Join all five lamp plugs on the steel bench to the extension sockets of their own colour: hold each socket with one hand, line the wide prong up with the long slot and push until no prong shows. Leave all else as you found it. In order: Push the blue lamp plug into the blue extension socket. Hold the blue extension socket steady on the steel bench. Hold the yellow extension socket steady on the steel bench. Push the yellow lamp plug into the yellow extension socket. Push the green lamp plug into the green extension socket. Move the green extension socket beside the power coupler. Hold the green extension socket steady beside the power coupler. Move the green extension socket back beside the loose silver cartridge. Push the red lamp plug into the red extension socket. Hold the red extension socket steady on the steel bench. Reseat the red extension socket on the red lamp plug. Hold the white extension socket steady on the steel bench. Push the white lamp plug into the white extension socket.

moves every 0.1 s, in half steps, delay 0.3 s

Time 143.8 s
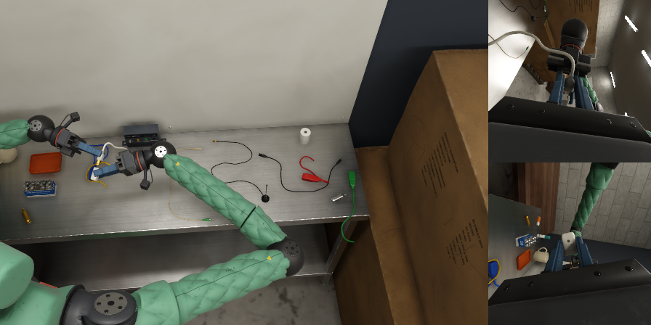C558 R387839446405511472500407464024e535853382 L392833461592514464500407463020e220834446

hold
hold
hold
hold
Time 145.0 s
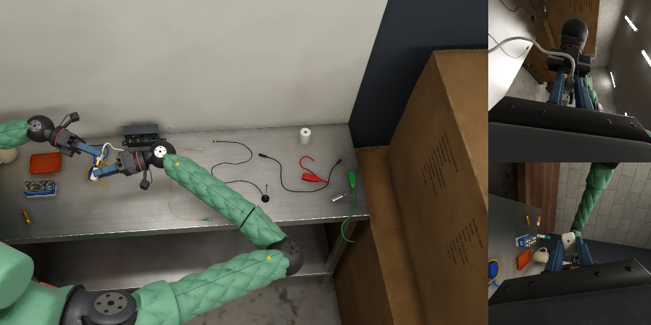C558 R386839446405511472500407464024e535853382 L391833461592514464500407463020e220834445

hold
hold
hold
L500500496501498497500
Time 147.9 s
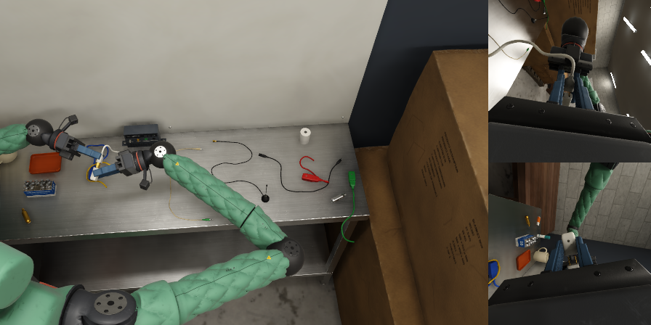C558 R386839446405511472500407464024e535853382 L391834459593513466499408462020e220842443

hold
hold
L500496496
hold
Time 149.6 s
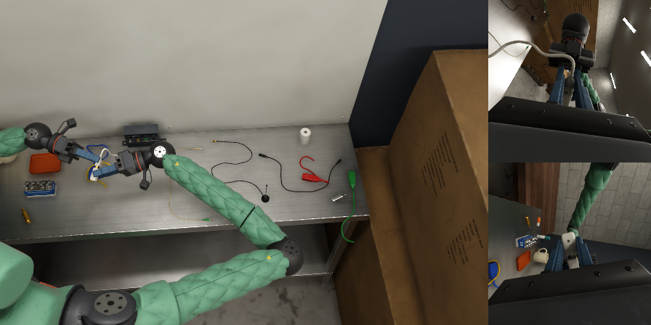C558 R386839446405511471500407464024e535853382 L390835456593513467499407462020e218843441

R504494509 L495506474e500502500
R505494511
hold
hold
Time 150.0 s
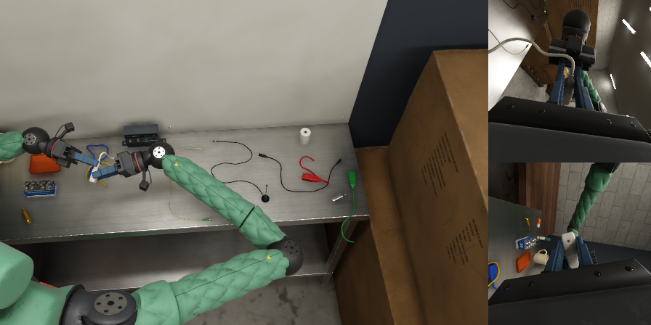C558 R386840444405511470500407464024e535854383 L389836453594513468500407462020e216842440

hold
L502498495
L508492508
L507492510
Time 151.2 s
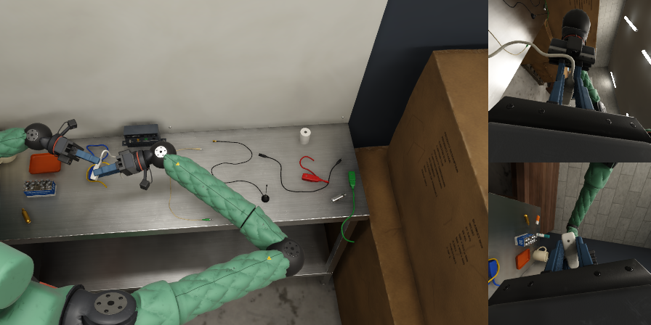C558 R387839446404511472500407464024e535854382 L390835455593513466499407462020e218843442

L469496509502500504500
R500498500499500498500 L442492517503500512500
R511504510494498492500 L427494522510500526500e460448479
R524512520487496482500 L423500523516500541500e466426487
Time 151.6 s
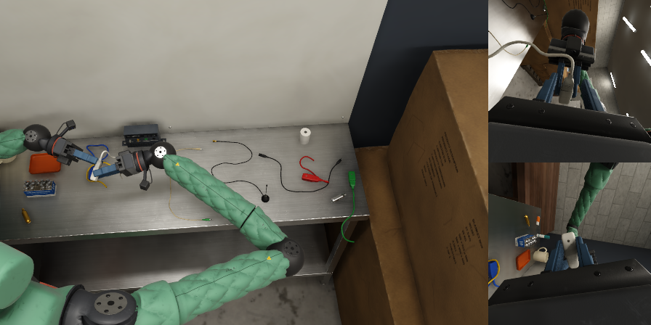C558 R386839446405510472500407464024e535854382 L389835455593513466499408462046e217843441

R528526523475494468500 L435502520518500549500e479420498
R524538520465494452500 L450506516518500551500e499420512
R518546516463496442500 L462506513518500549500
R511548510463500437500 L469506509516500545500
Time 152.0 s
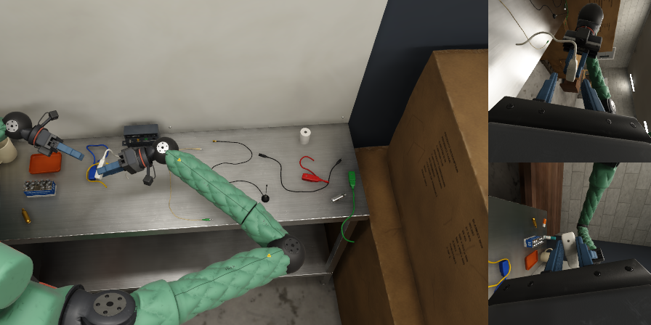C558 R390842449407518469492405471024e535851383 L373835460587537468520413454046e208832435

R507548506465504437500e477430561 L476502504515500539500
R505550502468506438500e472432561 L479502503514500537500
R504554498471510434500e466442561 L481504502514500536500
R500558496474514433500e461450561 L483504501513500534500
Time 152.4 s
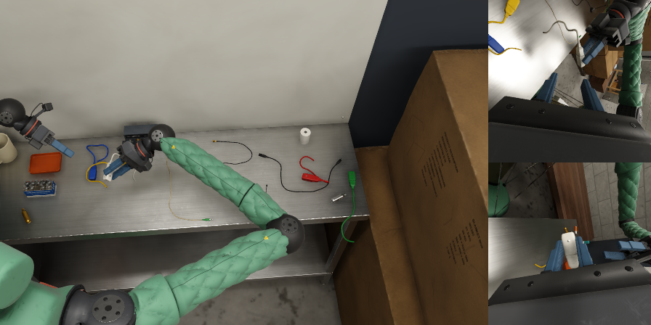C558 R393854453423548457446416501024e533832396 L364837464566571476550434444046e208813438

R497566493479518433500e454450564 L486504502512500532500
R495570489482518436500 L486502502511500530500
R491578484488520438500 L489500500509500525500
R485584476492520442500 L493500499507500521500
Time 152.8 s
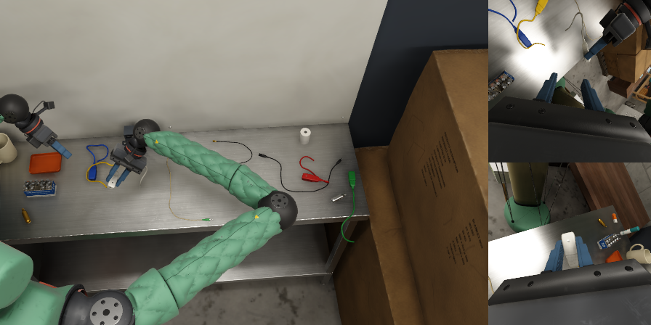C558 R393868452449571451414454523024e525820408 L360839465546587484565455439046e213804443

R480582470497516458500 L497500497506500513500
R478580466498510470500 L501498497502502505500
R480570465500506485500e468522527
R481556467500502496500e481528515
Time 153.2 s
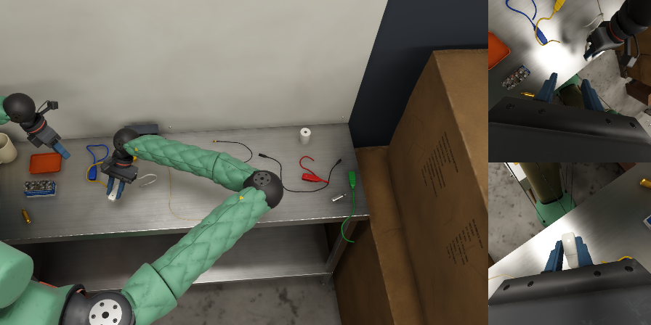C558 R391884449472582451407491537024e517814417 L358840465533594488570467437046e217799445

R483546471e485530511
R487536475e485524511
R490522483e490522507
R494512487500500500515e492514506 L501496497
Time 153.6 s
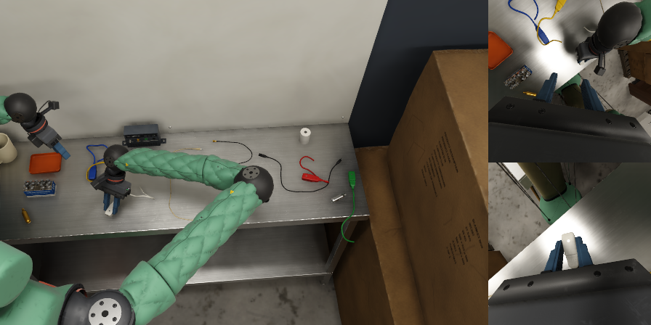C558 R386900441479584451408501540024e510819424 L358840465532594488570469436046e218798446

R499504492e492506506
Re496510502
hold
hold
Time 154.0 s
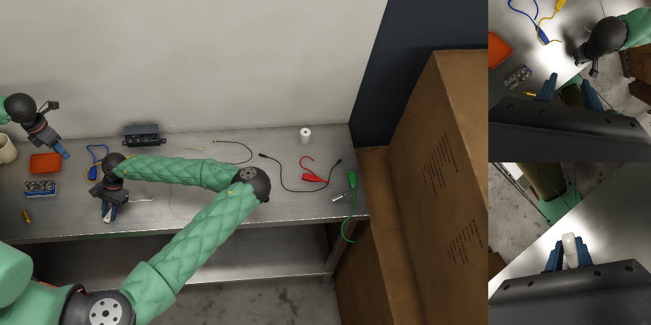C558 R384904439479584451408501540032e509821424 L358840465532594488570469436046e218799446

hold
hold
hold
hold
L503498497
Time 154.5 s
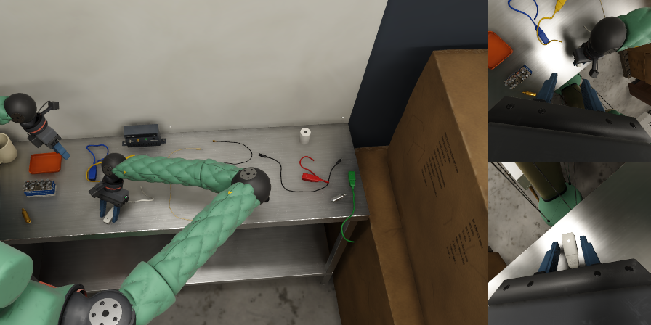C558 R384904439479584451408501540039e509822424 L358840465532594488570469436046e218799446

R504498498 L505498496
hold
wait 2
R504468498
R511436500500500500507
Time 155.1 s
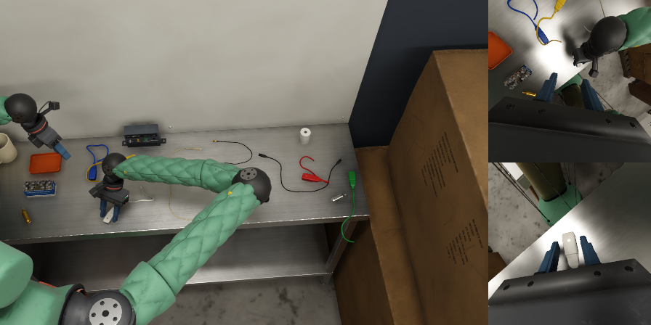C558 R384904439479584451408501540039e509822424 L358840465532594488570469436046e218799446

R527412501 L503496497
R542404505 L503496497
R554412509e536454468
R559430509500500500500
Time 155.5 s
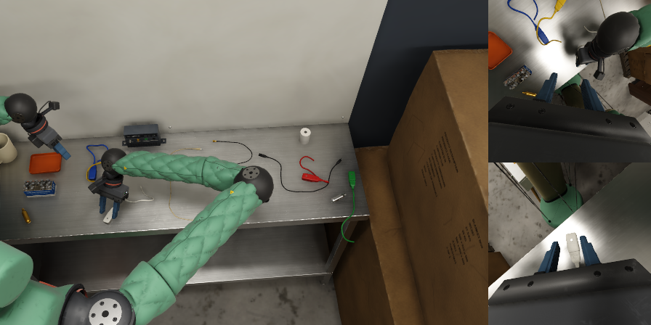C558 R387893440479585451408501540046e513816422 L358840465532594488570468436046e218799446

R552454510
R545468508
R531480506
R521488502
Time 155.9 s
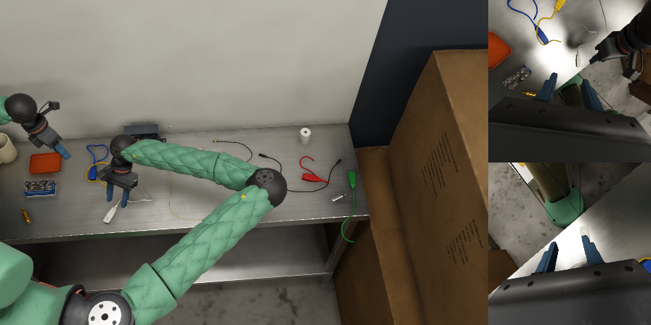C558 R397878442479585451408500540046e519808415 L358840465532594488570469436046e218799446

R509494500
hold
hold
hold
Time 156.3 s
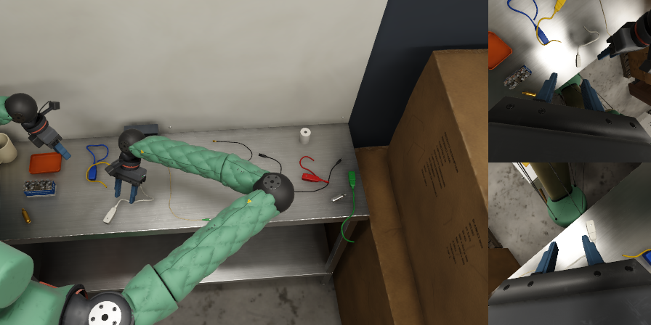C558 R404875443479585451408501540046e524806410 L358840465532594488570469436046e218799446

hold
hold
hold
hold
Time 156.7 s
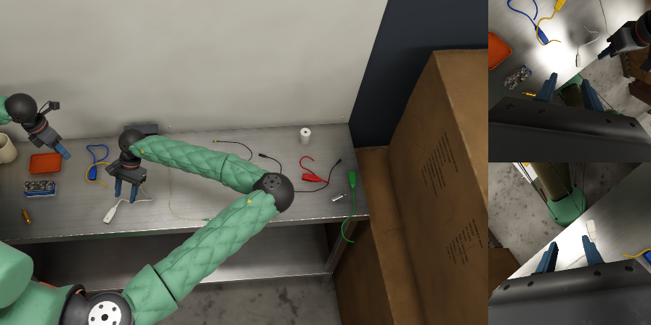C558 R404875443479585451408501540046e524806410 L358840465532594488570469436046e218799446

hold
hold
hold
hold
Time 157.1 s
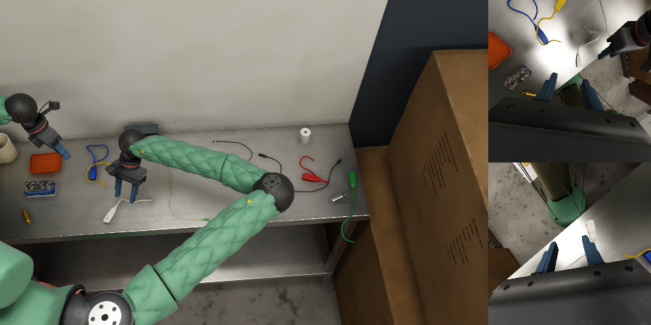C558 R404875443479585451408501540046e524806410 L358840465532594488570469436046e218799446

done
